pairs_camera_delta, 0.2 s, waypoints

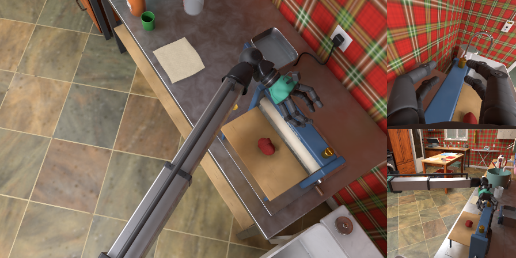R 356 -45 1045, 75 66 6, -57 68 -47, 57, tips 18 -37 147, 18 37 147, -18 34 146, -18 -34 146. Camera 1279, 0 -35 -94

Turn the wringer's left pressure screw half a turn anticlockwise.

position x=-28 y=-43 z=+16 rotation rx=+0.1 ry=-0.9 rz=-2.6 grip=-1 thumb thumb_x=+0 thumb_y=+0 thumb_z=+0 index index_x=+0 index_y=+0 index_z=+0 middle middle_x=+0 middle_y=+2 middle_z=+0 ring ring_x=+0 ring_y=-1 ring_z=+0
